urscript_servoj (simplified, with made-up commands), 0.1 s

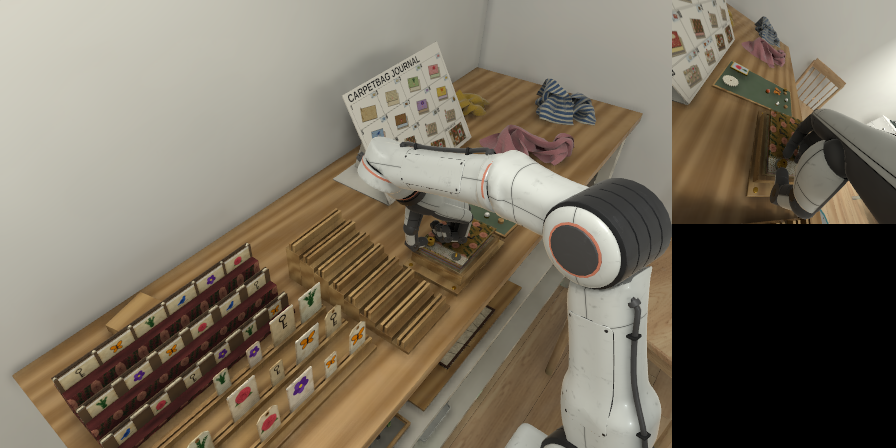R joints 16 11 102 -64 90 82, 506 -269 866, -1 1 -100, -38 -92 -1, 9, tips 24 45 155, 25 88 157, 9 62 104, -14 56 93, -30 56 84. Torso joints 326. Base. Camera 92 474 1634, 52 -56 -65, -75 -66 -3
servoj([0.2866, 0.1975, 1.7808, -1.1199, 1.5724, 1.4268])
rq_move(238)
set_thumb([0.024, 0.045, 0.155])
set_index([0.025, 0.088, 0.157])
set_middle([0.009, 0.062, 0.104])
set_ring([-0.014, 0.056, 0.093])
set_little([-0.030, 0.056, 0.084])
set_torso([0.326])
set_base([0.000, 0.000, 0.0000])

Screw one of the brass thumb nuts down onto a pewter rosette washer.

servoj([0.3175, 0.0409, 1.9726, -1.0530, 1.1883, 1.2532])
rq_move(240)
set_thumb([0.024, 0.046, 0.154])
set_index([0.024, 0.087, 0.156])
set_middle([0.009, 0.062, 0.105])
set_ring([-0.014, 0.057, 0.094])
set_little([-0.030, 0.055, 0.084])
set_base([0.000, 0.000, 0.0001])
